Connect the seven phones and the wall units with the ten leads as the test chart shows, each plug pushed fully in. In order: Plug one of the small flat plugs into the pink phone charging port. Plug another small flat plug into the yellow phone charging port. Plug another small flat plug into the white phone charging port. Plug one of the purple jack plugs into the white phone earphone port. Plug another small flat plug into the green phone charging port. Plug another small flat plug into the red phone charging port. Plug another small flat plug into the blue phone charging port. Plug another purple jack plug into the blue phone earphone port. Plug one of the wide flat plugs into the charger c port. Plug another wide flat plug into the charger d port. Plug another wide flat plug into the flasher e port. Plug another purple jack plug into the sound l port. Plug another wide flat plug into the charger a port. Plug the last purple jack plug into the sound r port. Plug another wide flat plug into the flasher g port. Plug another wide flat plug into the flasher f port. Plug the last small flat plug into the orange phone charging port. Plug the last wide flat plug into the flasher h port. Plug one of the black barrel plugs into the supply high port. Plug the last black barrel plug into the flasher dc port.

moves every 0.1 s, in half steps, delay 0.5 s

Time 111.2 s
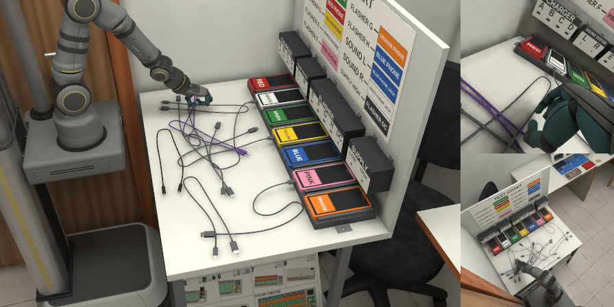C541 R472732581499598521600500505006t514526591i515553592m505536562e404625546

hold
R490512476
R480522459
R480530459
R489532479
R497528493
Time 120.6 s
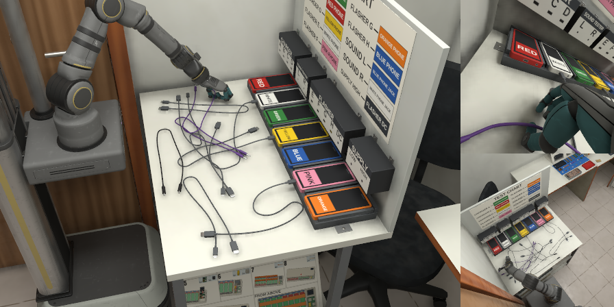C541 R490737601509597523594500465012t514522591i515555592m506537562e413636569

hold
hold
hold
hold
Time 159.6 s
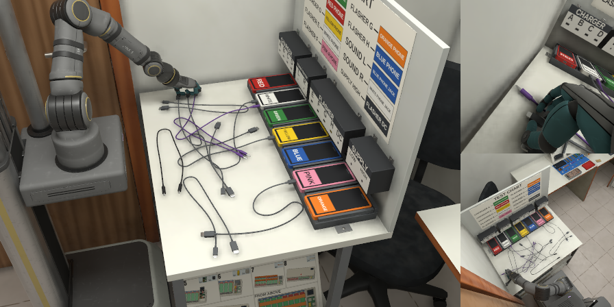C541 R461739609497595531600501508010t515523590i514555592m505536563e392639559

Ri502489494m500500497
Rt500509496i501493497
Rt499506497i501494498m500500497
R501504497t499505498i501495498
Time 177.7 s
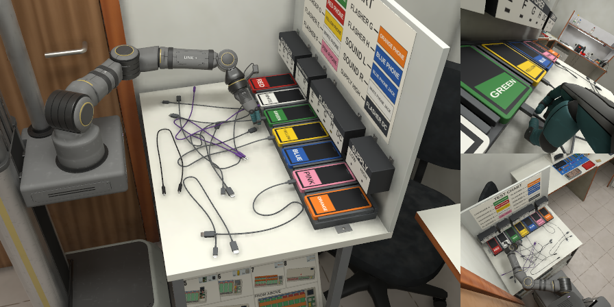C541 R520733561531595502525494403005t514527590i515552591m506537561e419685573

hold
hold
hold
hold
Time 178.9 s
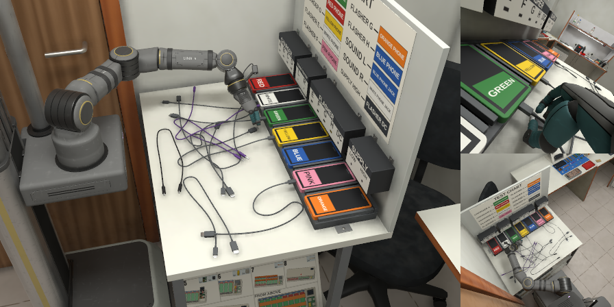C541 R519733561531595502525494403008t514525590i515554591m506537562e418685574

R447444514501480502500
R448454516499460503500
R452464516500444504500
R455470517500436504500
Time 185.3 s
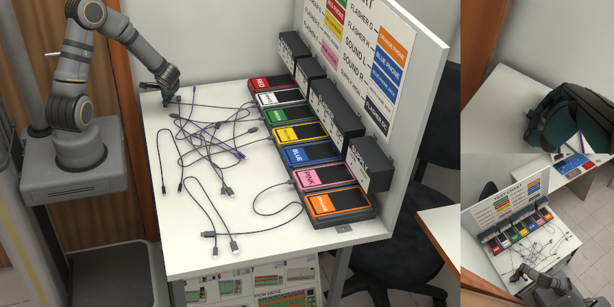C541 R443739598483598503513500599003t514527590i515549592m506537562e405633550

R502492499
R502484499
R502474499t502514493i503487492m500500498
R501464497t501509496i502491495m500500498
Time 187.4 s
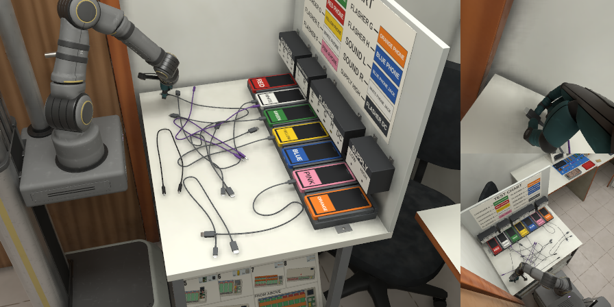C541 R443731598483598503513500599003t515527590i515548592m506538553e403629544

hold
hold
hold
hold
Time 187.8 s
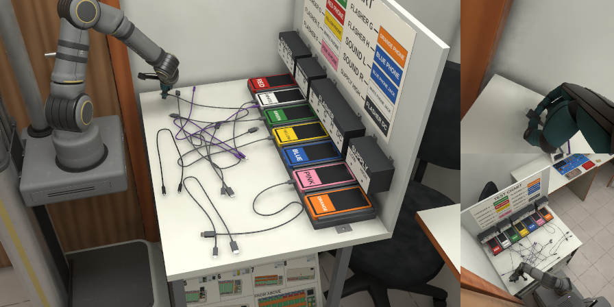C541 R443731598483598503513500599003t515527590i515548592m506538553e403629544

hold
hold
hold
hold
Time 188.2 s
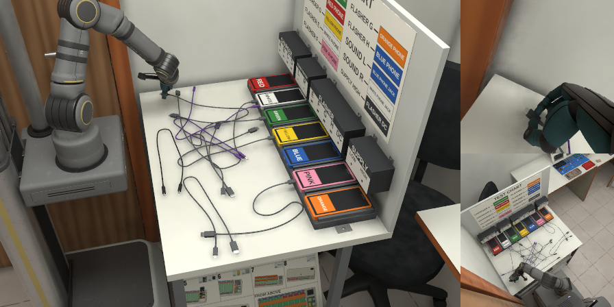C541 R443731598483598503513500599003t515527590i515548592m506538553e403629544

hold
hold
hold
hold
hold
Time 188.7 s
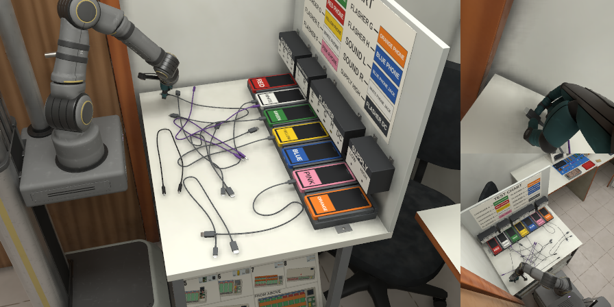C541 R443731598483598503513500599003t515527590i515548592m506538553e403629544

hold
hold
hold
hold
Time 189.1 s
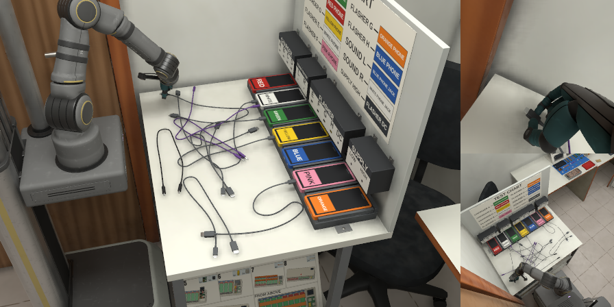C541 R443731598483598503513500599003t515527590i515548592m506538553e403629544

hold
hold
hold
hold
hold
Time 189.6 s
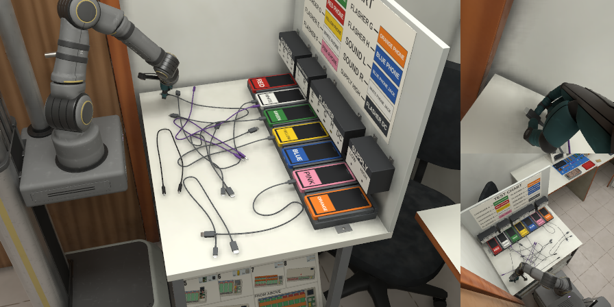C541 R443731598483598503513500599003t515527590i515548592m506538553e403629544

hold
hold
hold
hold
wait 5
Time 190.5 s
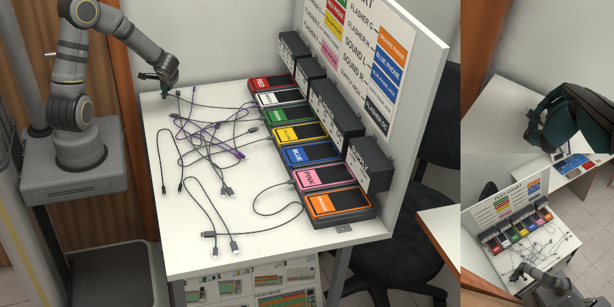C541 R443731598483598503513500599003t515527590i515548592m506538553e403629544

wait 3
R501498502501510502500
R502498506502520506500
R502498510504530509500
R504496514506538513500
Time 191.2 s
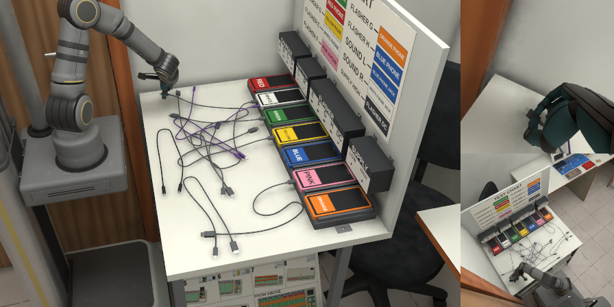C541 R443731598483598503513500599003t515527590i515548592m506538553e403629544

R503496516506542515500
R503496516506544515500
R503496516506544515500
R503496516506544513500
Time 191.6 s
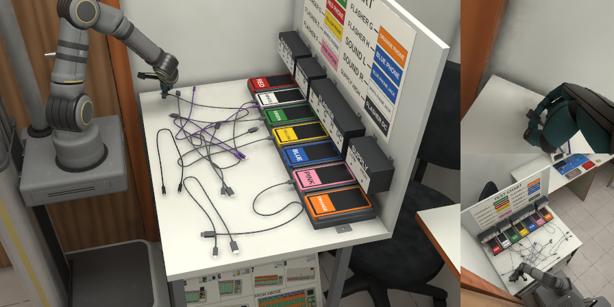C541 R443731598482598504518500598003t515527590i515548592m506538553e402629543

R503496518506544513500e487498501
R503496518507542512500e486500504
R503496518509542511500
R505498517511544510500
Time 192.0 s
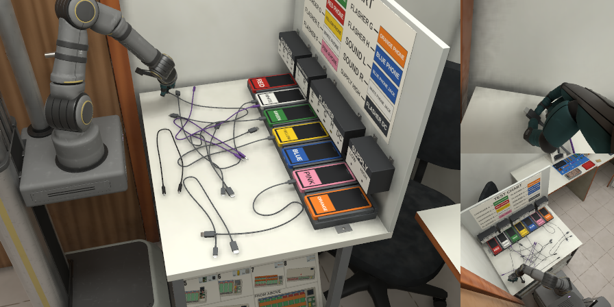C541 R443730601476596512541499591003t515527590i515548592m506538553e402628543

R505496517510544509500
R506496519510544509500
R510496518509544507500
R513496516509546505500
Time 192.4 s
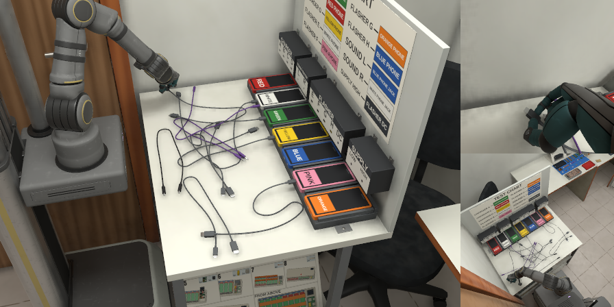C541 R443730605472593524566500575003t515527590i515548592m506538553e399628543

R518496512508546503500e454514529
R524496509508546503500t500508496i502492495e441520536
R532494508507546501500t500509495i502490494e438528542
R539494505506546499500t500511494i502489493e439532541
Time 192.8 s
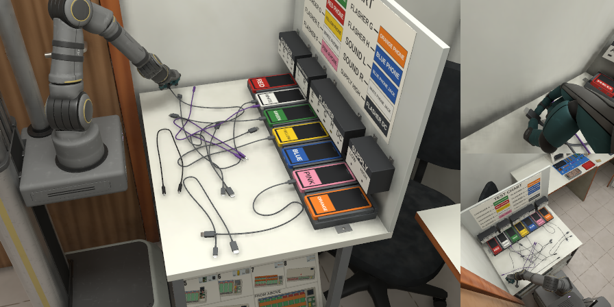C541 R444729609475590537583500555003t515527590i515548592m506538553e396628544

R546492502502546499500t501513494i502488492e451532538
R556492498497546499500t501514493i502486491
R566492491493546499500t502515492i501485490
R574494485487544499500t502514493i501486491
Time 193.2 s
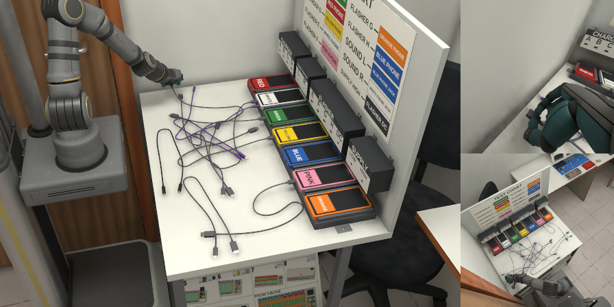C541 R447729611483587545594501534003t515527590i515548592m506538553e391630547

R582496478481542502500t502512494i501488492e550506515
R588500473477540503500t502508496i501491494e577502506
R594504471476538504500t502506497i500493495e591506504
R596510470474536505500e595518509
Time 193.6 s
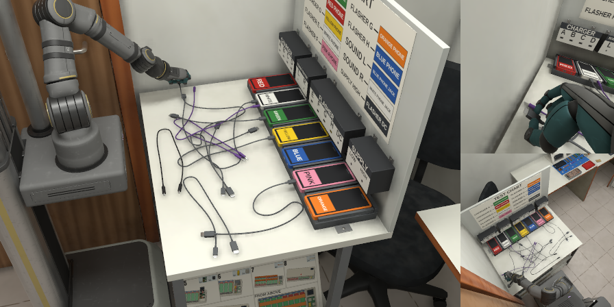C541 R456728612498587549600501503002t514528590i517548592m506538553e383636555

R591522469473536507500i500493496e596532515
R584534468473536509500t501508497e593542519
R569536473478532509500t501510496i502491495e581544515
R551530478486524508500t501511495i502490494e563538510
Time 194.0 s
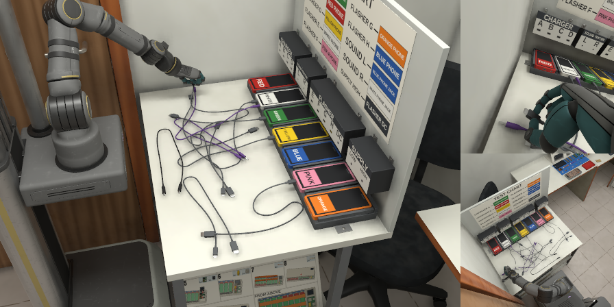C541 R468728609507591540598501481002t514528590i517548592m506538553e390636557

R529518487492514506500t501513493i502488492e539526505
R515508494t501514492i501486491
Rt501510495i501490494
Rt501506497i500493496
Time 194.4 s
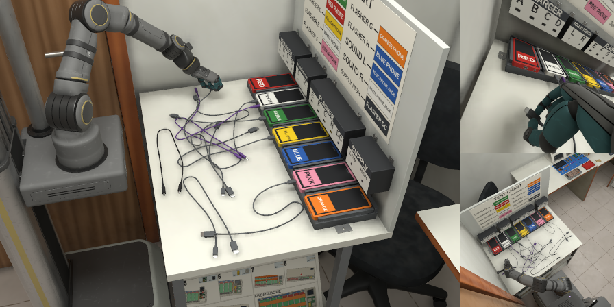C541 R484731603510597523591500459003t515527590i515548591m506538553e406641559

hold
hold
Rt501507497
hold
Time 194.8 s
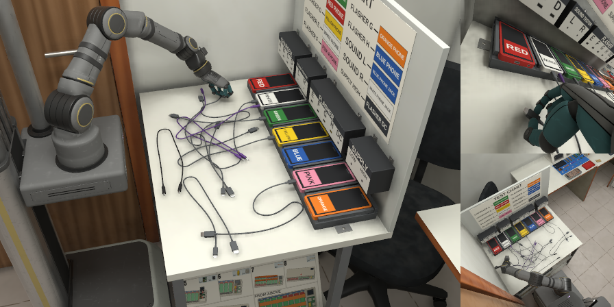C541 R491736600508599515586500449002t515528590i517548592m506538553e415646560

hold
hold
hold
hold
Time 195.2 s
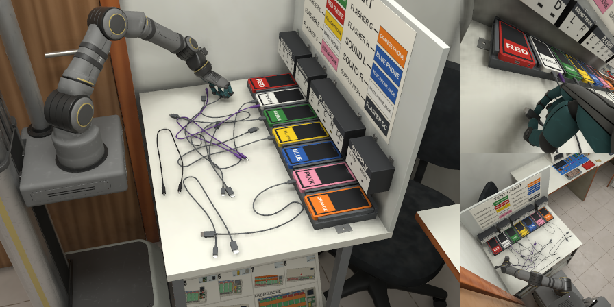C541 R491736600508599515586500449003t515527590i516548592m506538553e415646560

hold
hold
hold
hold
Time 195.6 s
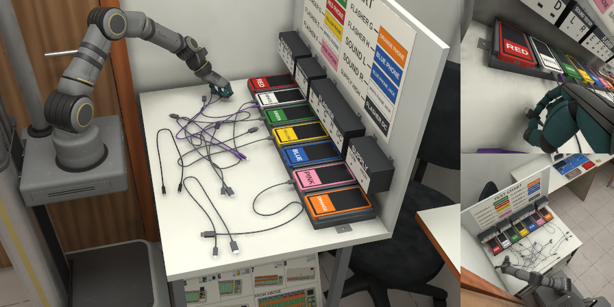C541 R491736600508599515586500450003t515527590i516548592m506538553e415646560

hold
R501500497
R501502497
R501512497e510504498
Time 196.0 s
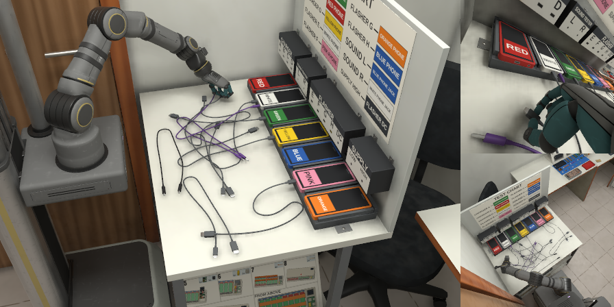C541 R491736600508599515586500450003t515527590i516548592m506538553e415646560

R501522497e513508499
R501520497e511508500
hold
hold
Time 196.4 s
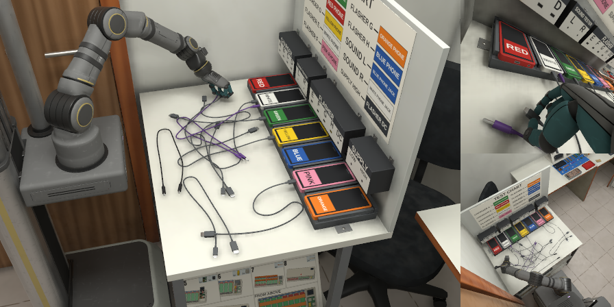C541 R491736600508599515586500450003t515527590i516548592m506538553e415646560

Rt501509496i501491495
Rt500508497i500492496
Rt500509496i501491495
Rt500508497i501492496m500500501
